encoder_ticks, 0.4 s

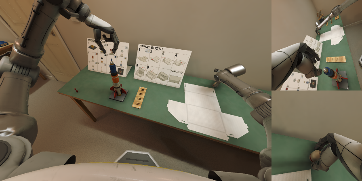R joints 47 57 -49 55 45 -55 58, 751 -648 23, -1 0 -100, 74 -67 0, 47, tips 13 19 134, 26 82 136, 7 82 135, -11 43 71. L joints 64 57 -20 115 101 -92 0, 577 183 372, 0 0 -100, -34 94 0, 29, tips 15 -28 134, 26 -73 136, 7 -73 136, -11 -43 71. Torso joints 635. Base. Camera 133 6 590, 65 6 -76, 9 -100 0
2583,2700,1492,2672,2554,1424,2706,47,13,19,134,26,82,136,7,82,135,-11,43,71,2773,2697,1825,3352,3196,997,2044,29,15,-28,134,26,-73,136,7,-73,136,-11,-43,71,635,0,0,2048

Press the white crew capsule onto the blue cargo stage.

2579,2703,1493,2679,2553,1423,2709,34,14,24,134,26,73,136,7,74,135,-11,43,71,2773,2697,1825,3352,3196,997,2044,29,15,-28,135,26,-74,136,7,-73,136,-11,-44,70,635,0,0,2048
